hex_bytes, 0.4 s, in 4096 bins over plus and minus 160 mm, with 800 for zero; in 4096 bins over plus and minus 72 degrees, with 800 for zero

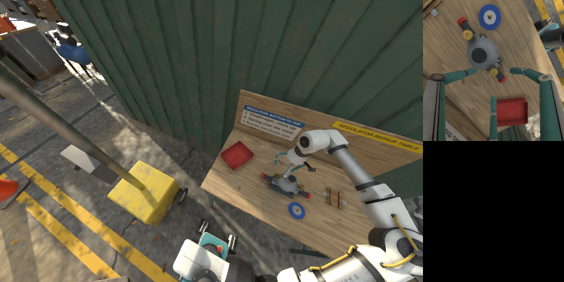R 398 748 323, 0 100 0, -100 0 3, 90, tips 0 -52 200, 44 26 200, -44 26 200. Base. Camera 944, 0 82 58, 100 1 0

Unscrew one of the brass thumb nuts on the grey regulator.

80F80FA9F800800800AD38008F480173C7908018C4791801800800800
